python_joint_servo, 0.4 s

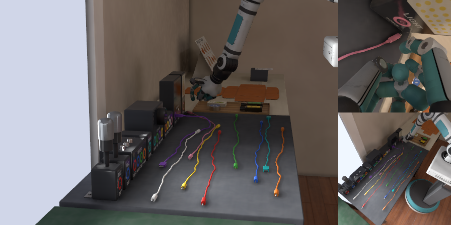R joints 22 61 97 30 -22 56, 667 -300 65, 52 -42 -74, -41 -89 21, 29, tips 0 18 118, 25 -8 147, 15 22 146, 17 -14 98, 23 7 76. Torso joints 813. Base. Camera 359 1984 519, 19 -96 -21, -98 -19 0
arm.servo_j([0.391, 1.070, 1.698, 0.516, -0.386, 0.979])
arm.gripper.move(0.029)
arm.move_thumb(0.000, 0.018, 0.118)
arm.move_index(0.025, -0.008, 0.147)
arm.move_middle(0.015, 0.022, 0.146)
arm.move_ring(0.017, -0.014, 0.098)
arm.move_little(0.023, 0.007, 0.076)
torso.move(0.813)
base.move(0.000, 0.000, 0.000)

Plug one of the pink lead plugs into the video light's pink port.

arm.servo_j([0.371, 1.083, 1.665, 0.645, -0.382, 0.900])
arm.gripper.move(0.034)
arm.move_thumb(0.000, 0.028, 0.100)
arm.move_index(0.025, -0.009, 0.147)
arm.move_middle(0.015, 0.022, 0.147)
arm.move_ring(0.012, -0.017, 0.093)
arm.move_little(0.020, 0.006, 0.093)
